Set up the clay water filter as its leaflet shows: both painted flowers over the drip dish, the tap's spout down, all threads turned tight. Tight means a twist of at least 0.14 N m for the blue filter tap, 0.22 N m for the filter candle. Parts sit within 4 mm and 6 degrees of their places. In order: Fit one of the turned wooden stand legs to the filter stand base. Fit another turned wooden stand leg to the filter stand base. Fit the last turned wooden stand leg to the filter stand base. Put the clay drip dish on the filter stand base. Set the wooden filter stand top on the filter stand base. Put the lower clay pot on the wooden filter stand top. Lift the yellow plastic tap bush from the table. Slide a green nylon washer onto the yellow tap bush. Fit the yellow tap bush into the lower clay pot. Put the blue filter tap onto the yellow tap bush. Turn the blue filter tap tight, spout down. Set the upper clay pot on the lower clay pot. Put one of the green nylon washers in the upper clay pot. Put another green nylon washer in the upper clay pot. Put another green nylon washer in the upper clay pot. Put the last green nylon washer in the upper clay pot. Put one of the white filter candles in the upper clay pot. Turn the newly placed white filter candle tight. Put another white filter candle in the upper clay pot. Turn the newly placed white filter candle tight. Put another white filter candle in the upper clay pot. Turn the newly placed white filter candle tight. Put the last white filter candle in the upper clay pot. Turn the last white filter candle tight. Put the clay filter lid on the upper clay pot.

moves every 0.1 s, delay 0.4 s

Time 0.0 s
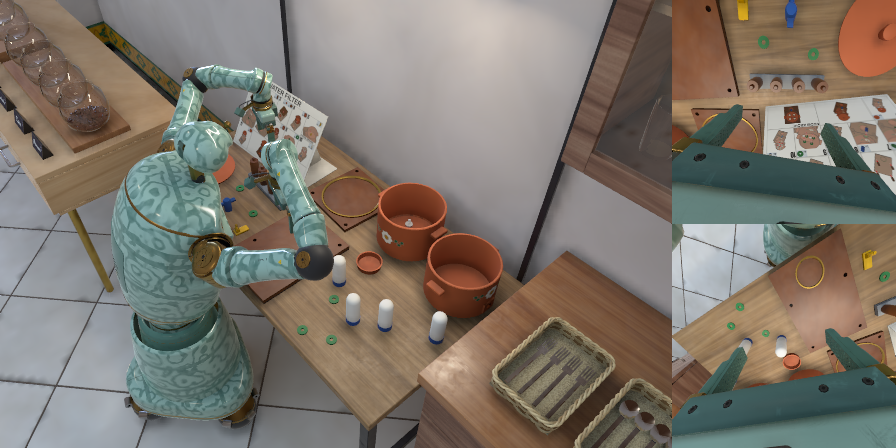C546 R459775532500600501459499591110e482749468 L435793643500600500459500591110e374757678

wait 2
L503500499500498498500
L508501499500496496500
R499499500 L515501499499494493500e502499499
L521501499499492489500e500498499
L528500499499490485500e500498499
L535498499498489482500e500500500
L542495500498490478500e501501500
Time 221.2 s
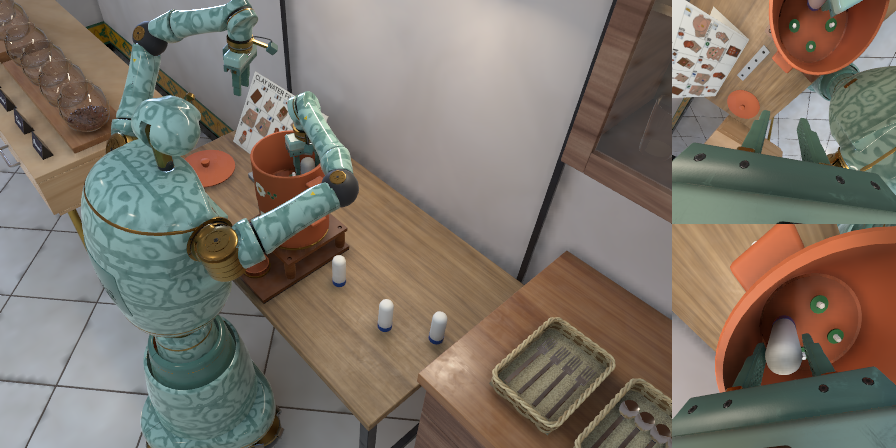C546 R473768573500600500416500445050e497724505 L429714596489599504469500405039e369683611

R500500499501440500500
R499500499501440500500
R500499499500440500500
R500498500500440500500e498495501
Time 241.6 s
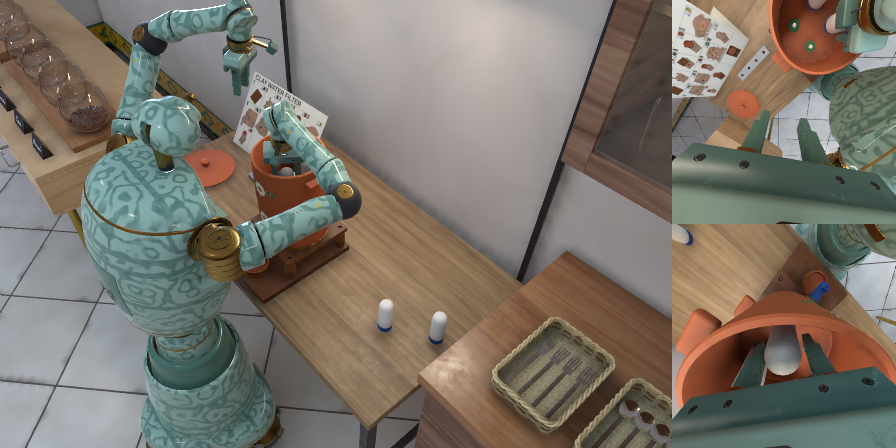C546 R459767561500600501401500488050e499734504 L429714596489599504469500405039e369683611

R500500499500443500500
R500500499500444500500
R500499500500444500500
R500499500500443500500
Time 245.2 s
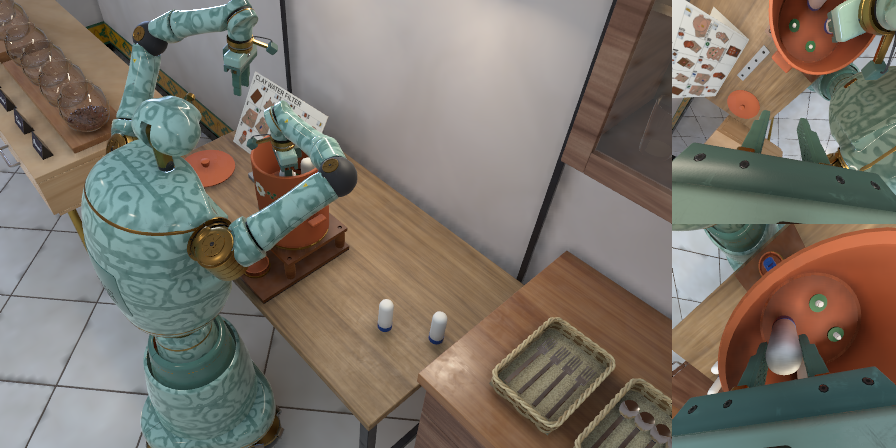C546 R459767561500600501469499595041e496710498 L429714596489599504469500405039e369683611

R499500499500556500500
R499500499500556500500
R499500500500557500500
R499500500500557500500
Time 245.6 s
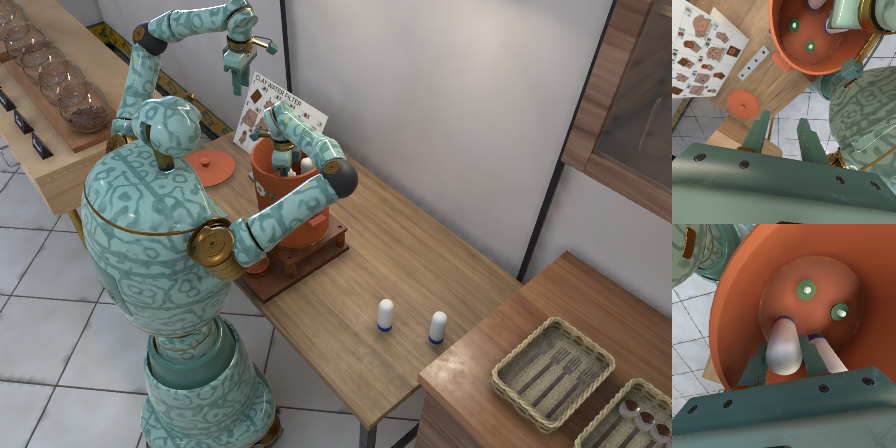C546 R459767561500600501531499595041e497712498 L429714596489599504469500405039e369683611

R499500500500557500500
R499500500500557500500
R499500499500557500500
R499500500500557500500
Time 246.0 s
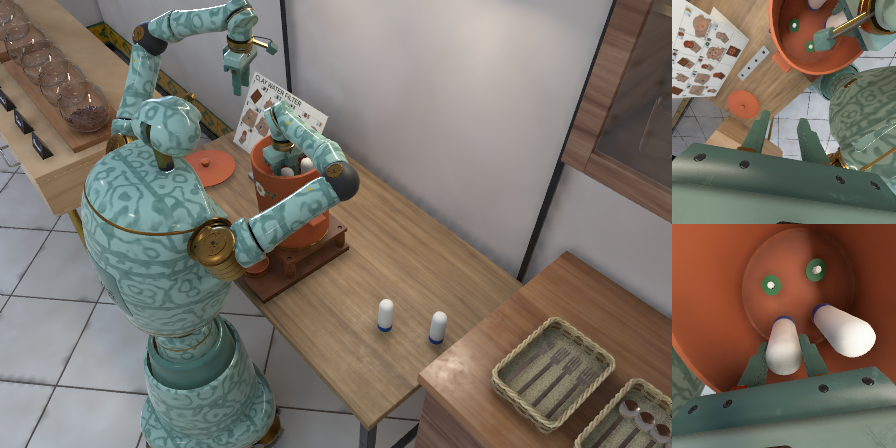C546 R459767561500600500591500541041e498715499 L429714596489599504469500405039e369683611

R499500500500556500500
R499500500500556499500e502511503
R499500500500557499500
R499500500500557500500
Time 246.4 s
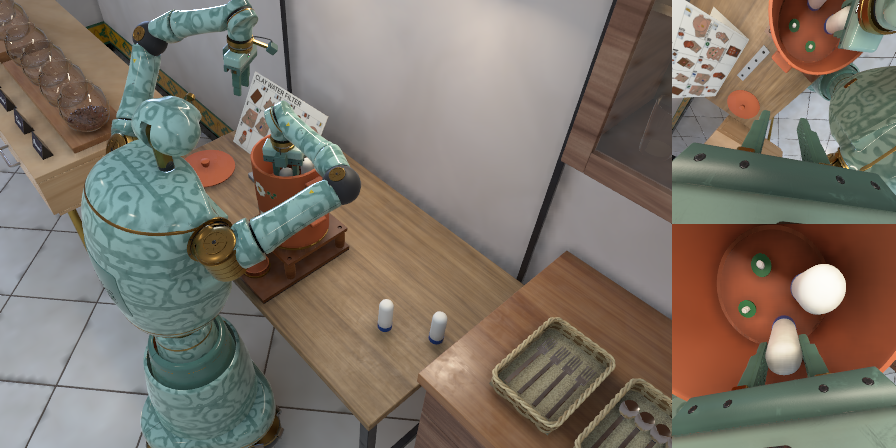C546 R459767561500600501592501460041e498718500 L429714596489599504469500405039e369683611

R499500500500556500500
R499500500500557500500
R499500500500556500500
R499499500500557500500
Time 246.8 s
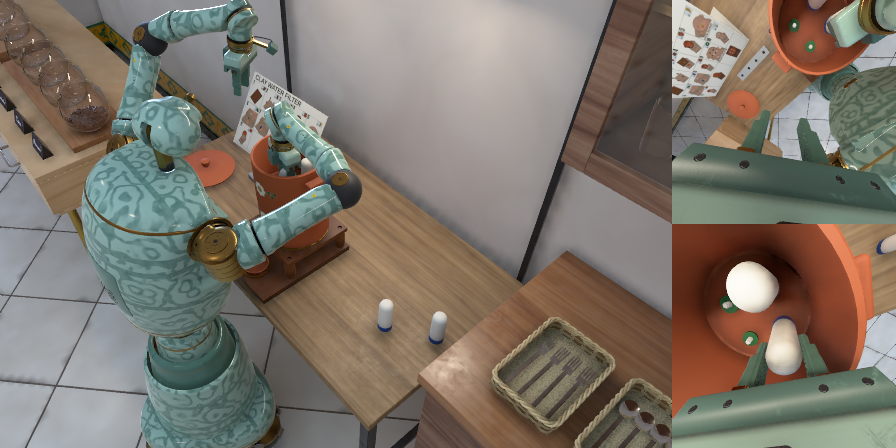C546 R459767561500600501532501405041e499723501 L430714596489599504469500405039e369683611

R499499500500556500500e500516505
R499499500500556500500
R499499500501557500500
R499499500501557500500
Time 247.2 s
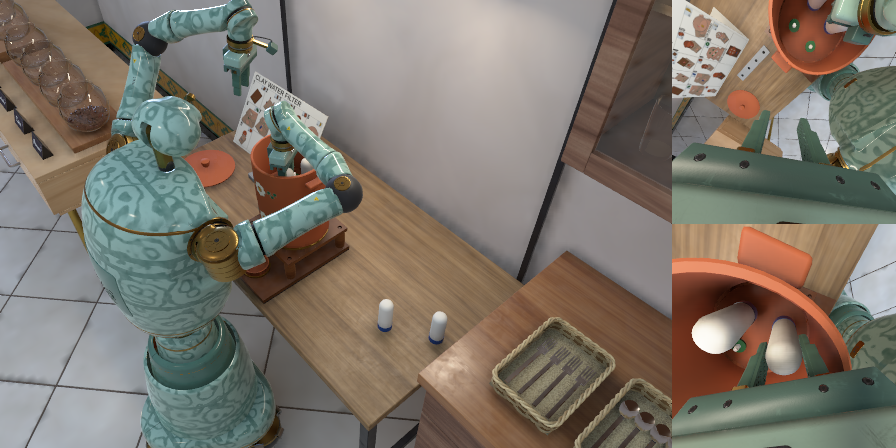C546 R459767561500600501452500412041e500727502 L429714596489599504469500405039e369683611

R499499500501544500500
R499499500501522500500
hold
hold
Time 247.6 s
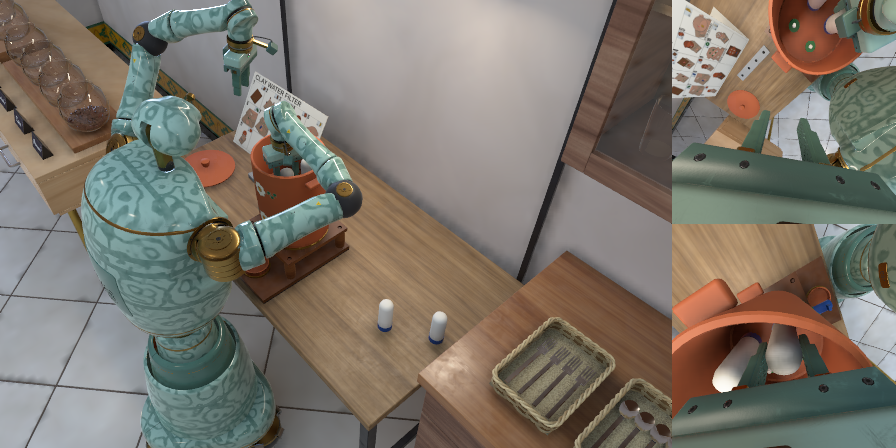C546 R459767561500600500403500477041e499733504 L429714596489599504469500405039e369683611

R499499500501500500510
R499499500501500500509
hold
hold
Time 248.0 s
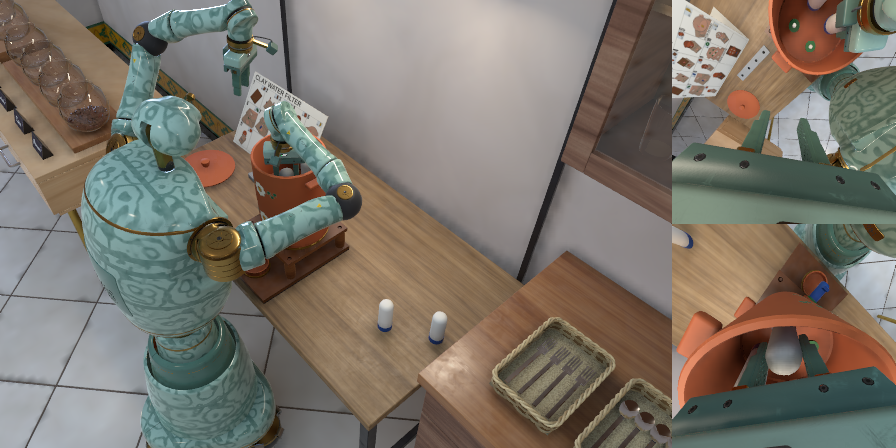C546 R459767561500600500400500496041e499735504 L429714596489599504469500405039e369683611

R500500500500496500500
R500500500500475500500
R500500500500453500500
R500499499500443500500
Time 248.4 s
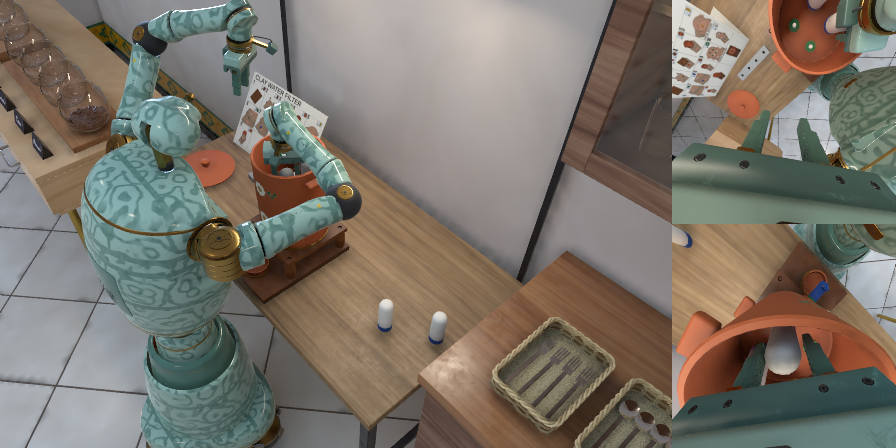C546 R459767561500600501400500496050e499735504 L429714596489599504469500405039e369683611

R500499499500440500500
R499499499500439500500
R499500500500440500500
R500499500500440500500
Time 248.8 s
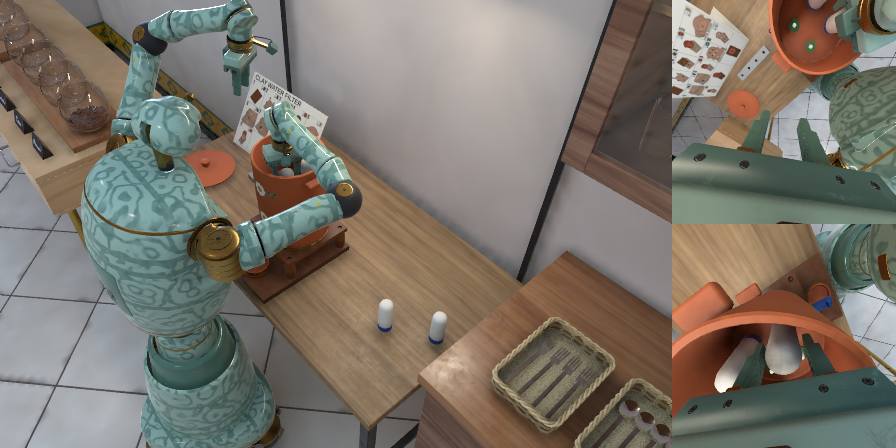C546 R459767561500600501418500443050e500731503 L429714596489599504469500405039e369683611

R500499499500440500500
R500499499500439500500e500491496
R499500499500439500500
R500499500500441500500
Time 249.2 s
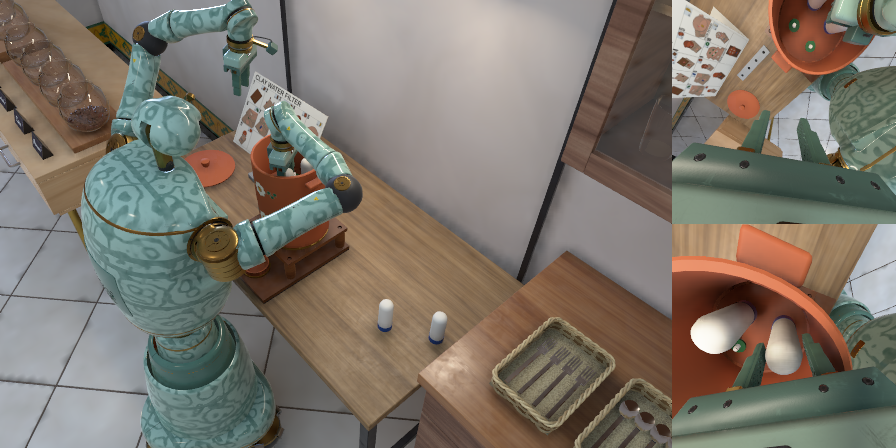C546 R459767561500600500492500400050e499724501 L429714596489599504469500405039e369683611

R500499500500440500500
R500499500501439500500
R499500499501439500500
R500499499500440500500
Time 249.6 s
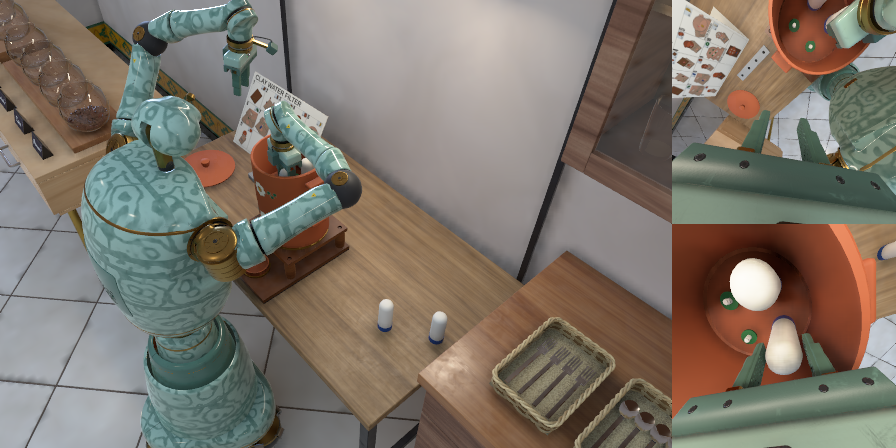C546 R459767561500600500572500431050e499720500 L429714596489599504469500405039e369683611

R500499500500440500500
R500499500500440500500
R499500499500440500500
R500500499500440500500
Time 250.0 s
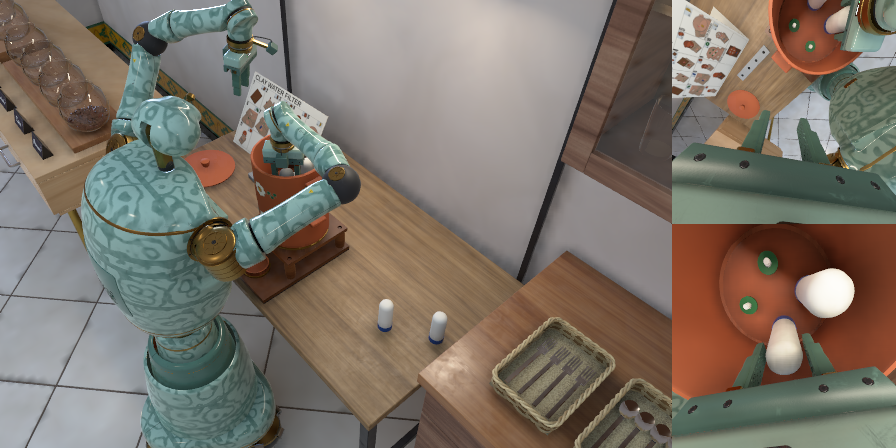C546 R459767561500600501599500512050e498716499 L429714596489599504469500405039e369683611

R500499500500439500500
R500499500500440500500
R499499500500444500500
R499500499500464500500
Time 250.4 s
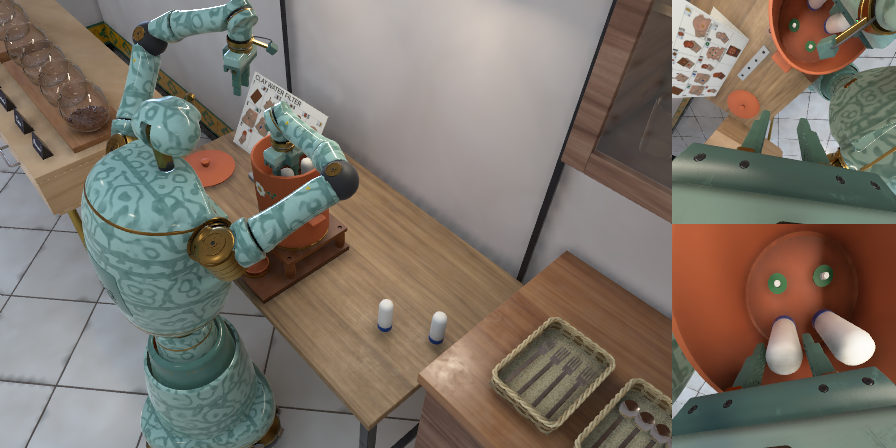C546 R459767561500600501554499584050e497712498 L429714596489599504469500405039e369683611

hold
hold
R500499500
R500499500500500500488
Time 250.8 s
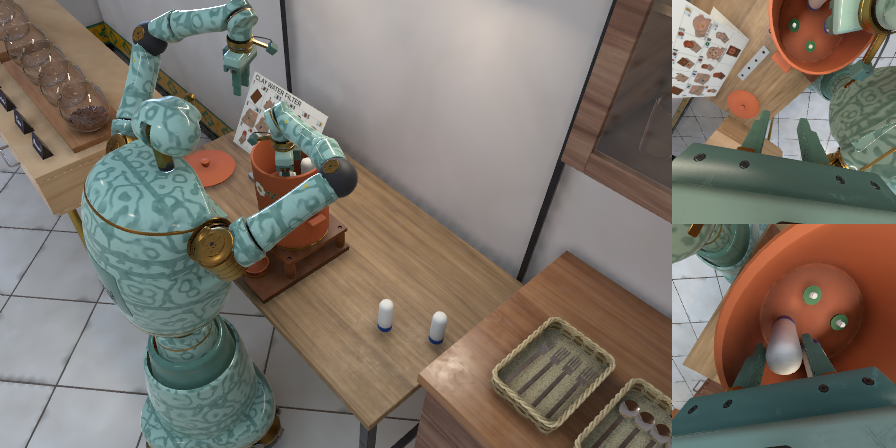C546 R459767561500600501482499598050e496710498 L429714596489599504469500405039e369683611

hold
hold
R500499499500500500494
hold
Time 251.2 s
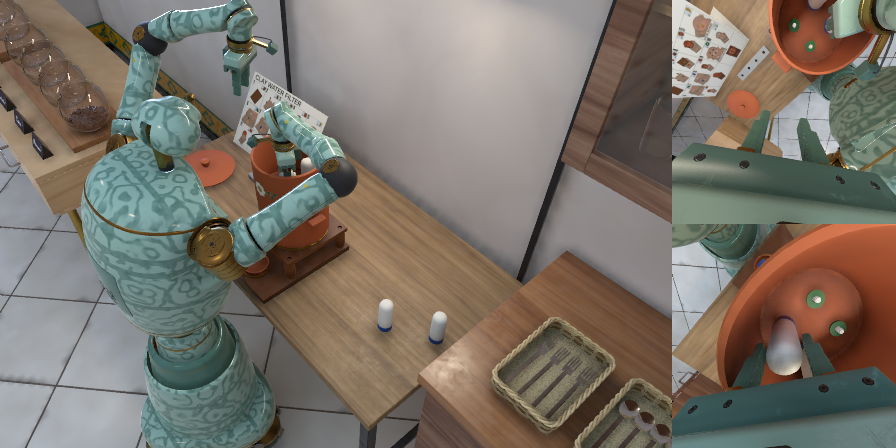C546 R459767561500600501480499598041e496710498 L429714596489599504469500405039e369683611

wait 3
R500500499500504500500
R500500499500525500500e501506503
R500500499500547500500
R500500499500558500500
R499500499500560500500
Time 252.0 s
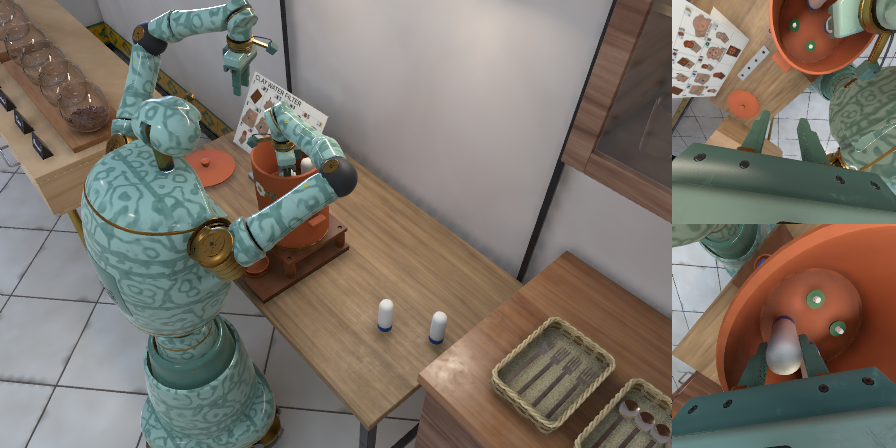C546 R459767561500600501482499598041e496710498 L429714596489599504469500405039e369683611

R499500499500561500500
R500500499500560500500
R499500499500560500500
R499500499500561500500
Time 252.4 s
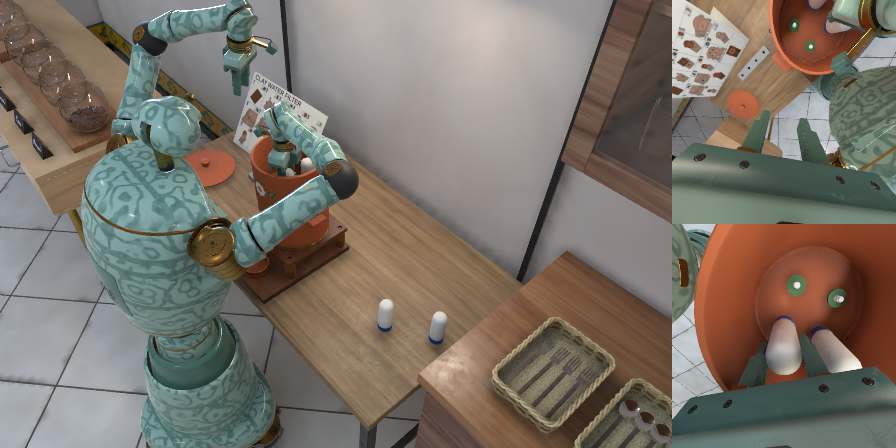C546 R459767561500600501556499583041e497713498 L429714596489599504469500405039e369683611

R499500500500560500500
R499500500500560500500
R499500500500560500500e503512502
R499500500500561500500
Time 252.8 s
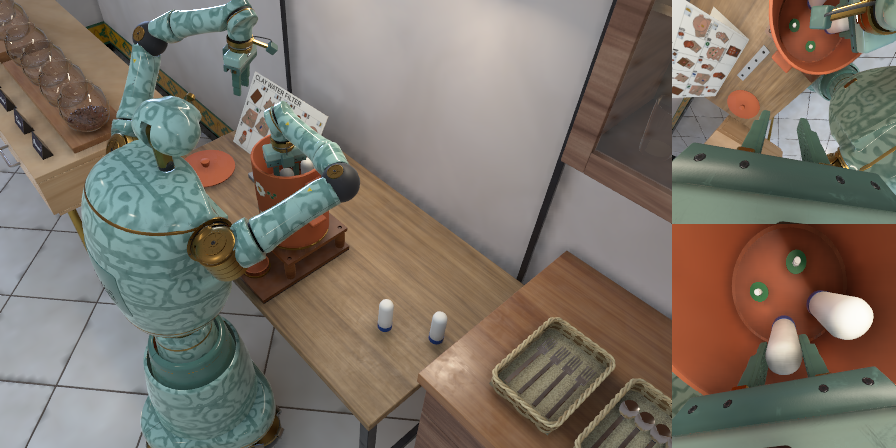C546 R459767561500600501600500510041e498716499 L429714596489599504469500405039e369683611

R499500500500560500500
R499500500501560500500
R499500500501560500500
R499500500500561500500
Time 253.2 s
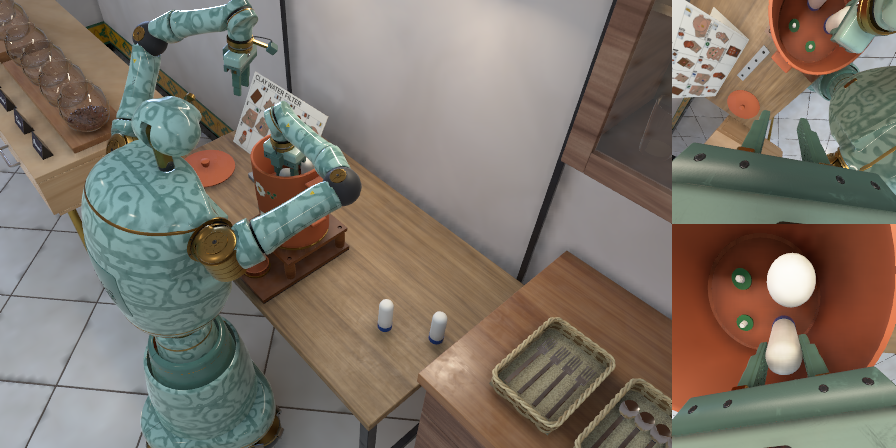C546 R459767561500600500571500430041e499720500 L430714596489599504469500405039e369683611

R499500500500561500500e501515504
R499500500501560500500
R499500500501559500500
R499500500501560500500
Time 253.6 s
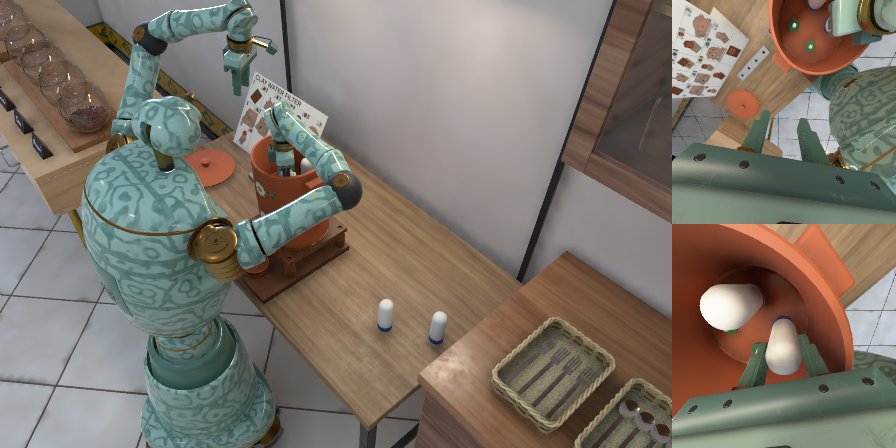C546 R459768561500600500491500400041e499724501 L429714596489599504469500405039e369683611

R499500500501560500500
R499500500501556500500
R499499500501536500500
R499499500501514500500
